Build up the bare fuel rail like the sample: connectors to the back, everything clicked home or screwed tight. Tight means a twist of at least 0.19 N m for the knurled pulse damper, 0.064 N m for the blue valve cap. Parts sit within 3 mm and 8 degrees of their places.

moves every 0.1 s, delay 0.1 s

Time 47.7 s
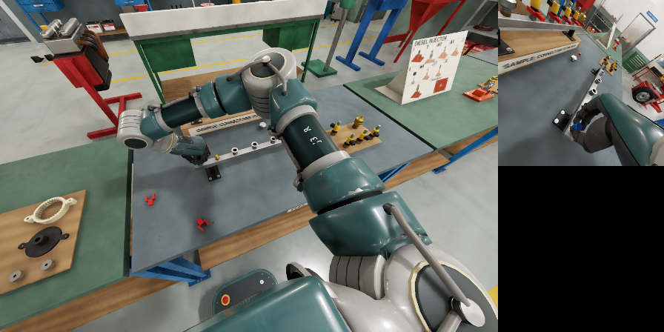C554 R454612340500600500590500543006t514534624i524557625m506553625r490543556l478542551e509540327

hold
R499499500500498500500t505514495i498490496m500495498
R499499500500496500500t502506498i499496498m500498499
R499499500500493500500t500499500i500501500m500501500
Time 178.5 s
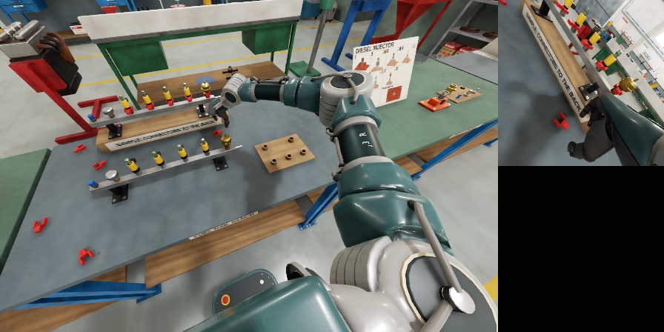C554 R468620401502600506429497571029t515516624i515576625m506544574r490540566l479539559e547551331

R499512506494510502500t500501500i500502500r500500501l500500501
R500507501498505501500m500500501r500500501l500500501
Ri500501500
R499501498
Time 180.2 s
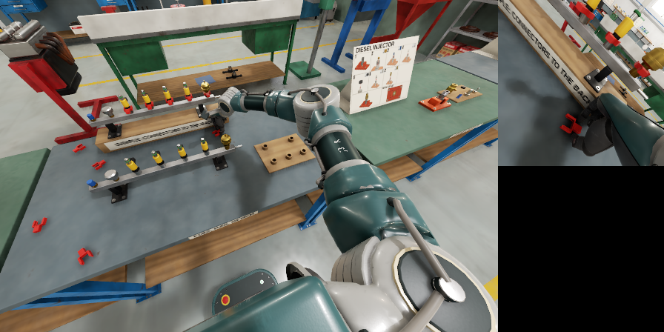C554 R464632403500600500438500578011t516528624i516564626m506544575r490540566l478539560e538558332

R500501498500498499500t499504500i500494500
Rt499504500i500494500
R500501498500499500500t500504500i501493500
R500501498500499500500t500505500i501493500
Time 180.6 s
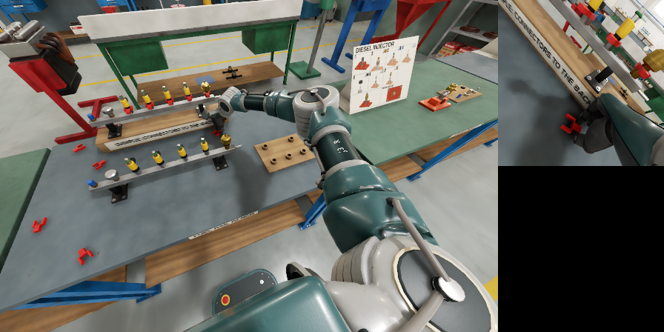C554 R464632403500600500436500577005t515532625i516559626m506544575r490540566l478539560e538558332

Rt501502499i501496498
Rt501508497i502491496m500500498r500500498l500500498
Rt501513495i502486494m500500497r500500497l501500497
Rt501515495i502485494m500500497r500500497
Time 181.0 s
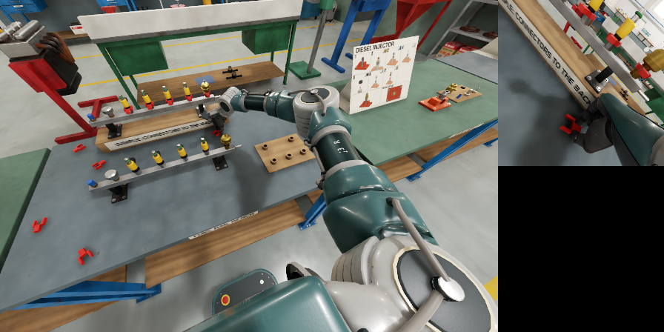C554 R464632403500600500436500576003t515533624i516557625m506544573r490540565l479539558e538558332

R500500497i502486495m500500497r500500497l501501497
R500496497500501500500m500500497r500500497
R501491497501503500500m500500497r500500497l500500498
R502479494504510502500m500500497r500500497l500500498
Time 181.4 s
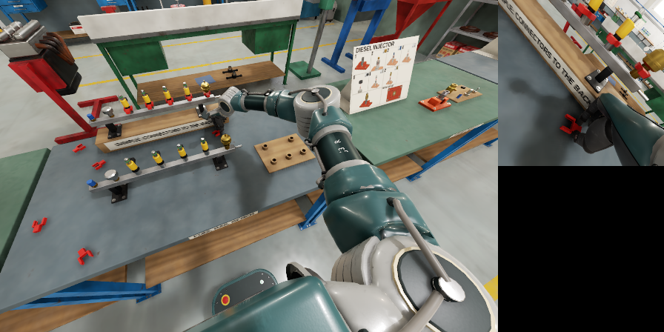C554 R464631403500600500437500578002t515533624i516557625m506544569r490540561l479540555e539557331

R505470488506516505500
R508466482509520507500m500500497r500501497l500501498
R509467478510522508500
R510466474511523510500m500500497l500501498
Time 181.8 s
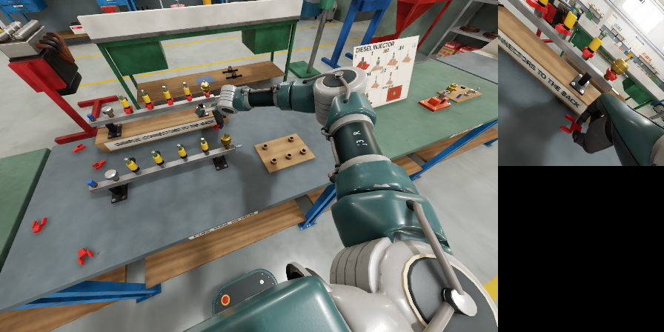C554 R467617397493599513461485591002t515533624i516557625m506544566r490541558l479541553e550547331

R513464467511525511500m500500497r499501499
R516463460510526512500
R518464456508525513500
R519468454504525512500t502514496r500501499l500501499
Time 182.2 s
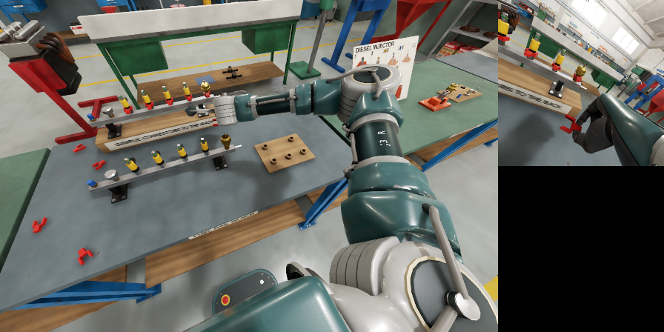C554 R473602382483593532500467594002t515533624i516557625m506545563r490542557l478541551e561546328

R519471452500525510500
R518473452495525508500e497490500
R518474453491527506500e489486502
R516476454487530504500e481476503
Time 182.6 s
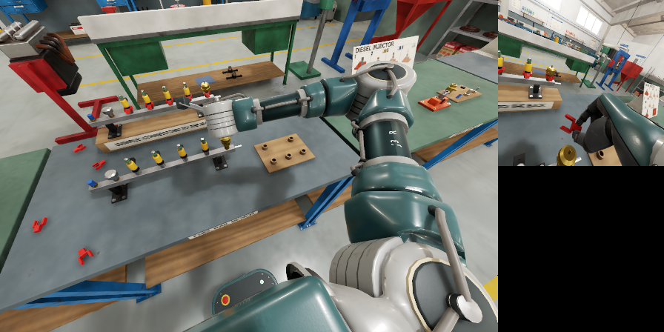C554 R481590362483592535540474588002t515534624i516557626m506545563r490542556l478542551e561543328

R514480458482532501500e475463501
R511483464480533499500e473458498
R507489472480533497500e472462496
R503498479482531496500e472470496
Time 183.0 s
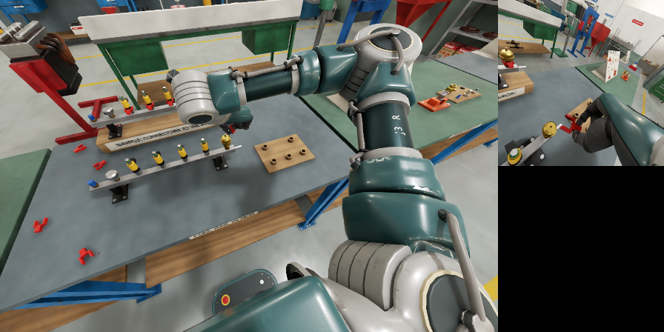C554 R487583346493599515577495564002t515534624i516557626m506545563r490542556l478542551e551527327

R499510487485526496500e474480497
R496522494489520497500e475489499
R494535500494512498500e475492499
R493542505497506499500e476497500
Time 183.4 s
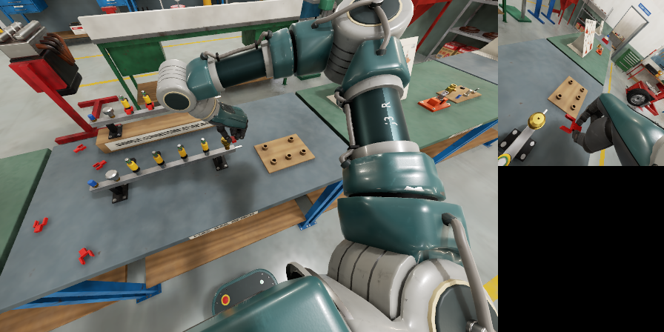C554 R486593343500600501592500539002t515534624i516557626m506545563r490542556l478542551e540521326

R494542507499502500500e482510504
R495536506e488517506
R496526504
R497516503
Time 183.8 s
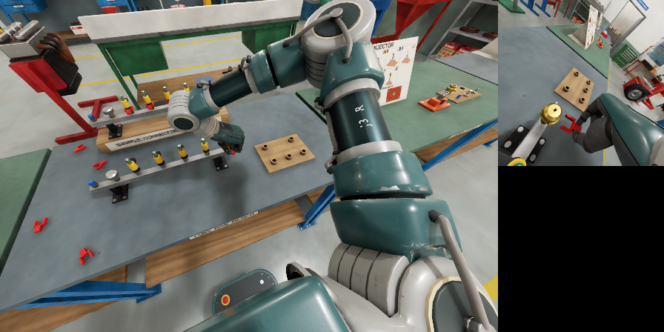C554 R484608346500600499593500537002t515534624i516557626m506545563r490542556l478542551e533525328

R498508502
R498503501
hold
R499499500
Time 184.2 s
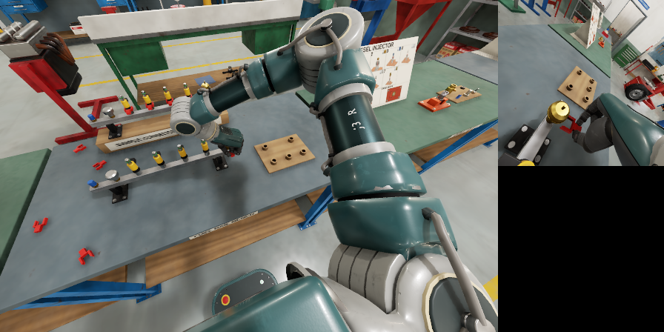C554 R483611347500600500593500537002t515534624i516557626m506545563r490542556l478542551e532527329

R499499500
R499499500
hold
hold
R498501499501501500500
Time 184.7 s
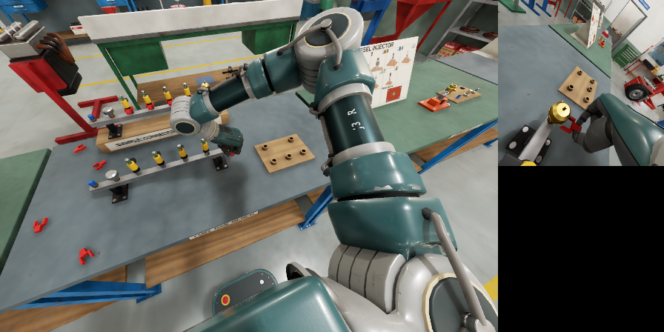C554 R483611348500600500593500537002t515534624i516557626m506545563r490542556l478542551e532527329

R497502500501502500500
R496502503501502500500
R496501505501502500500
R496500507
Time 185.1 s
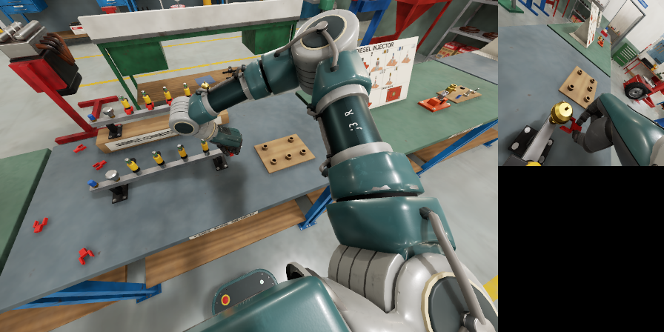C554 R482611349500600501594500535002t515534624i516557626m506545563r490542556l478542551e531528329

R496500508
R495500508
R495500508
R495499509
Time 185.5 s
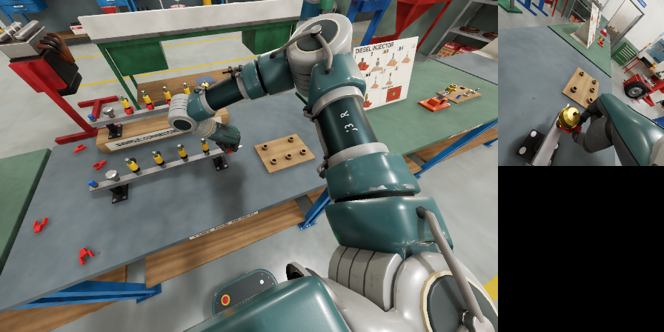C554 R480612353500600501594500534002t515534624i516557626m506545563r490542556l478542551e529529329

R496500508
R496500509t505513496m500501499r500501500
R496500509
hold
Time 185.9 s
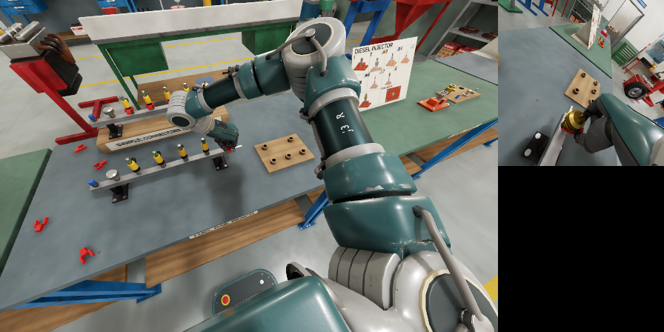C554 R479612356500600500594500534002t511534624i516557626m506545563r490543556l478542551e527530330

R497500505t505513496i503485494
R499500501
R501500496
R502500494e503495499
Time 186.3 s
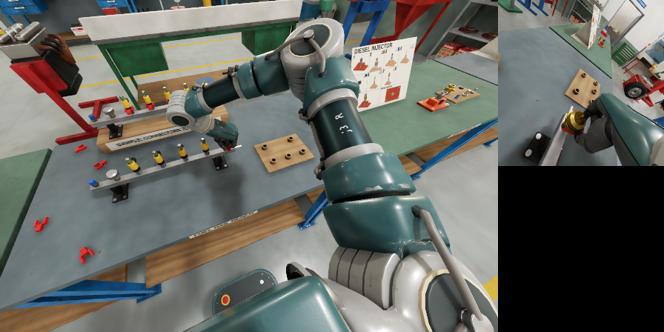C554 R479612356500600501594500534003t511534624i516557625m506546562r490543556l478542551e528530330

R502500493
hold
hold
hold
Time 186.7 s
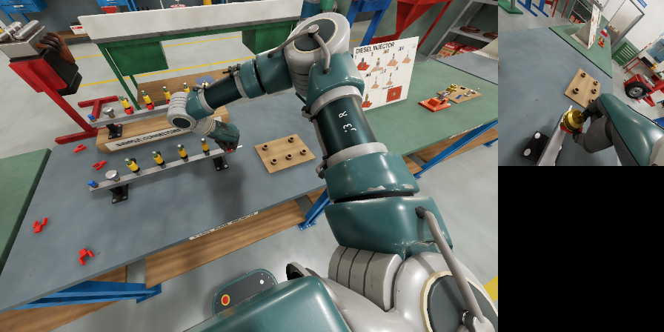C554 R480611354500600501594500534003t514533624i517557625m506546562r490543556l478542551e529529328

R500500496t500507498i500493498
R500500497t499500500i499500500
Rt500499500i500501500
R500500498t500498500i501501500
R500497497500499499500t500498500i501502500
R499491497501497499500t500497500i500502500
